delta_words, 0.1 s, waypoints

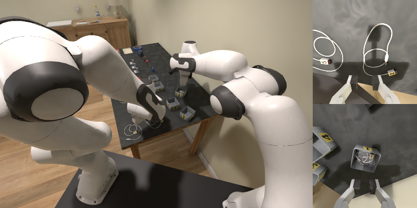R 194 585 773, 0 100 0, 21 0 98, 17. L -50 649 486, 0 100 0, 75 0 66, 26. Camera 714, 0 73 68, 100 0 0

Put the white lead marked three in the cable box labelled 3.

R left 1 tipaway 0 L right 1 up 20 tipaway 0
